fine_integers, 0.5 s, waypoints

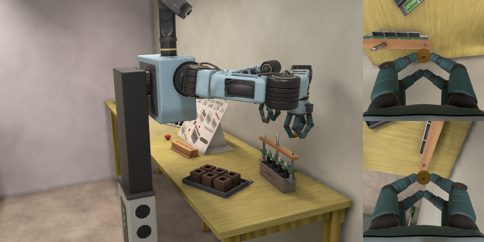R 457 -255 248, 0 0 -100, 98 20 0, 20, tips 19 -18 130, 19 18 131, -19 5 126, -19 -6 126. L 502 0 247, 0 1 -100, 11 99 1, 19, tips 18 18 130, 19 -18 130, -19 -5 126, -19 6 126. Base. Camera -352 -1272 622, 32 92 -24, 94 -34 -4
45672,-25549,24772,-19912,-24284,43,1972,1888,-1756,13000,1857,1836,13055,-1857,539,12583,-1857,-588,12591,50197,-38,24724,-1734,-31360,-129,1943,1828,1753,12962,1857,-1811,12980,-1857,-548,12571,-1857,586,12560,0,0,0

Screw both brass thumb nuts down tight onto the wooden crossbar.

45645,-25273,22850,-19933,-24278,28,505,1888,-315,12473,1857,-723,11861,-1857,-496,11989,-1857,499,12024,50189,207,22786,-1734,-31355,-42,486,1828,269,12394,1857,501,11978,-1857,478,12051,-1857,-435,12047,-3,3,-6
